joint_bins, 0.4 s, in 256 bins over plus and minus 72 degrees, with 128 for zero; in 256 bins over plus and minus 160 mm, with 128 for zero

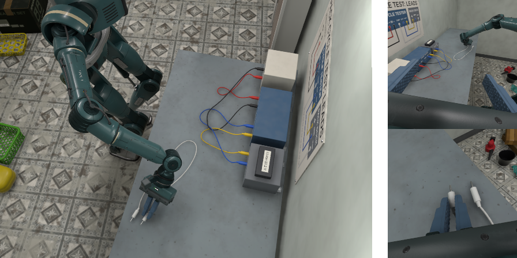R joints 86 62 -121 65 -124 82 126, 416 -668 850, -25 -73 -63, -95 32 0, 11. L joints 28 39 20 122 -66 89 -34, 372 218 1183, 26 -94 -22, -96 -22 -20, 110. Torso joints 385. Base. Camera 659 -950 2043, -12 47 -88, 97 23 -1

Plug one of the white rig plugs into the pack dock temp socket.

141 137 128 155 111 127 116 0 128 128 128 128 128 128 128 255 128 128 128 128
